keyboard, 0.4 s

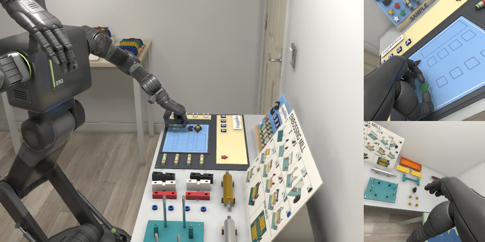R -295 269 868, 0 100 0, 89 1 -45, 96, tips 15 -12 123, 21 106 124, 4 106 125, -13 107 122, -28 104 102. L -42 800 1569, 0 100 -1, -100 0 9, 11, tips 17 -29 107, 18 -64 108, 6 -45 63, -10 -43 56, -22 -42 51. Base. Camera 818, -1 44 90, 100 2 0

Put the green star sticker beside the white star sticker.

L> a12 f6 w11 x11 thumb -1 5 2 index -1 -4 3 middle 0 0 -1
